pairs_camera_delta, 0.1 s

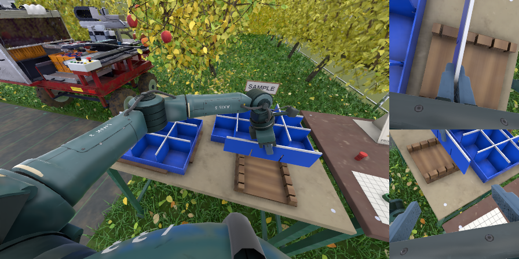R 485 111 229, -43 8 90, 59 -73 34, 110. L 271 74 491, 44 75 50, -26 64 -73, 4. Base. Camera 479, 0 -76 -65

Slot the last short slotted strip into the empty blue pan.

R: position x=+0 y=+0 z=+0 | L: position x=-18 y=-32 z=-19 rotation rx=+0.0 ry=-2.1 rz=-1.8 grip=-4 | base forward=+0 left=+0 turn_left=+0.0
